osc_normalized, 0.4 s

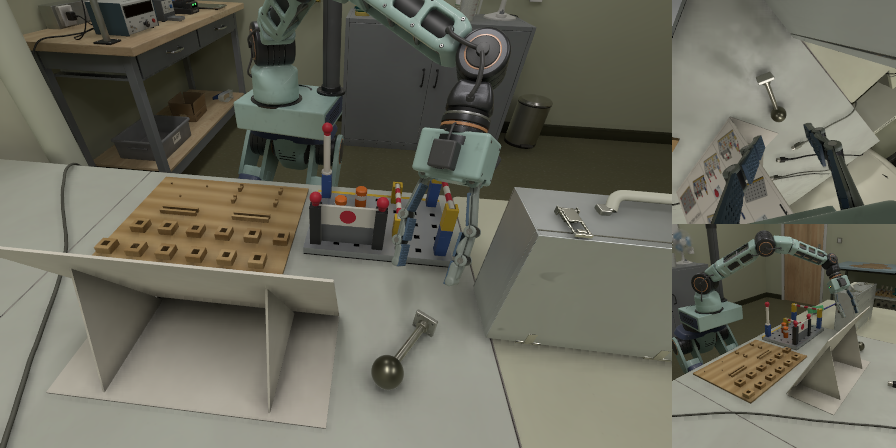R 599 465 184, 56 -7 -83, 42 89 20, 70. Base. Camera 975 420 533, -76 -18 -63, -26 97 3

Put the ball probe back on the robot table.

[-0.012, 0.006, 0.121, 0.000, 0.000, 0.000, -0.01, 0.000, 0.000, 0.000]
